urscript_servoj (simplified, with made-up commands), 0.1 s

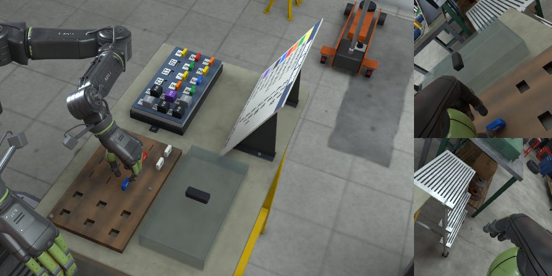R joints 114 36 -72 63 -104 94 -155, 597 -273 282, 0 0 -100, 100 0 0, 96, tips 15 -12 123, 21 106 124, 4 106 125, -13 107 122, -28 104 102. L joints 90 34 -80 108 57 -91 75, 518 101 48, -1 0 -100, -100 -8 1, 12, tips 15 -28 125, 15 -65 125, 6 -44 74, -10 -41 66, -21 -39 60. Torso joints 246. Camera 1019 -614 1138, -26 63 -73, 89 45 7
right: servoj([1.9862, 0.6366, -1.2583, 1.1053, -1.8145, 1.6407, -2.7113])
right: rq_move(0)
right: set_thumb([0.015, -0.012, 0.123])
right: set_index([0.021, 0.106, 0.124])
right: set_middle([0.004, 0.106, 0.125])
right: set_ring([-0.013, 0.107, 0.122])
right: set_little([-0.028, 0.104, 0.102])
left: servoj([1.5722, 0.5958, -1.3884, 1.8858, 1.0024, -1.5893, 1.3124])
left: rq_move(224)
left: set_thumb([0.015, -0.028, 0.125])
left: set_index([0.015, -0.065, 0.125])
left: set_middle([0.006, -0.044, 0.074])
left: set_ring([-0.010, -0.041, 0.066])
left: set_little([-0.021, -0.039, 0.060])
set_torso([0.246])

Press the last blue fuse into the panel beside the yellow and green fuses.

left: set_ring([-0.010, -0.041, 0.065])
left: set_little([-0.022, -0.039, 0.059])
